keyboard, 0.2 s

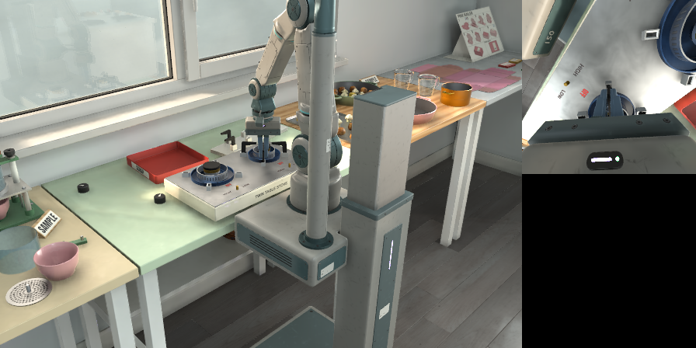R -2 694 1562, 0 100 2, -100 0 3, 5. Base. Camera 795, -1 44 90, 100 1 0

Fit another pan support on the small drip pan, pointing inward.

> a1 z13
